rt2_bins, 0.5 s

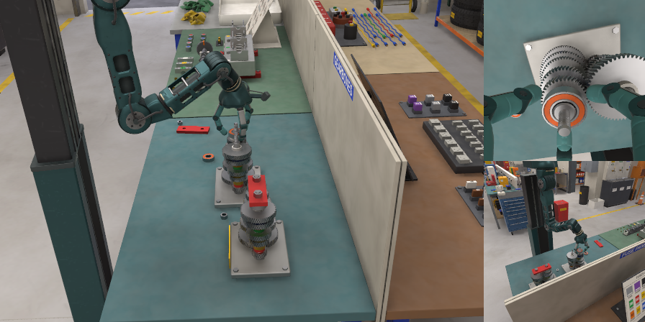R 386 87 191, 0 0 -100, -75 -66 0, 57, tips 0 -37 152, 32 18 152, -32 19 152. Base. Camera 201 -1336 914, 12 86 -50, 99 -16 -4

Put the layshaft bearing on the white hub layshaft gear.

0 137 143 157 129 130 135 163 128 129 128 127 127 128 130 127 128 128 128 128
